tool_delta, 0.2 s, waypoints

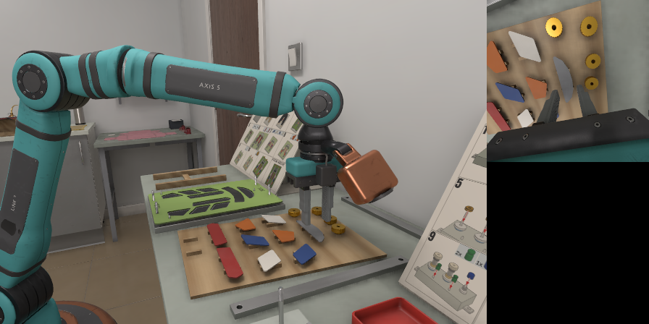R 134 260 588, 0 100 0, 96 0 28, 34. Camera 310, -1 24 97, 100 4 0

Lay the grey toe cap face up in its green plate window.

R500500502
